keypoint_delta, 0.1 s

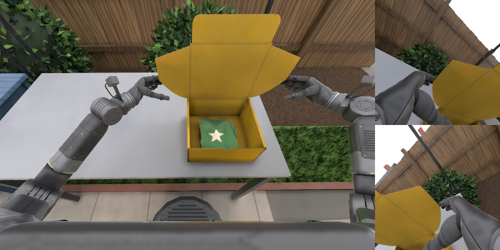R 383 395 451, -94 26 24, 25 0 97, 96, tips 15 -12 123, 21 104 125, 4 106 126, -13 107 122, -28 104 102. L -93 394 449, 93 26 25, 26 0 -97, 96, tips 15 12 123, 21 -106 124, 4 -107 126, -12 -107 121, -28 -104 102. Base. Head 0 54. Camera 631, 0 82 57, 100 0 0

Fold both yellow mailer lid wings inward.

R497500500t500500500i500502499m500500500r500500500l501500500 L504500499500501500500501500t500500500i500500500m500501500l500500500 B500500500 E500499
